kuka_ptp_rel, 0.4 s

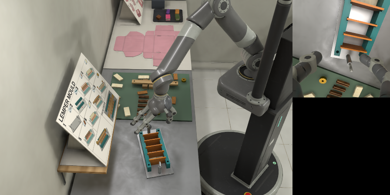R joints -48 34 30 103 -37 55 10, 233 525 129, 1 3 -100, 42 91 3, 77, tips 0 -51 176, 30 125 156, 0 49 178, -30 124 157. Torso joints 710. Base. Camera -472 1307 1269, 52 -52 -68, -72 -70 -2

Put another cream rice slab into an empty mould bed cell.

PTP_REL {A1 15.07, A2 -5.79, A3 2.83, A4 9.81, A5 2.26, A6 -4.58, A7 -20.10}
GRIP(76.7)
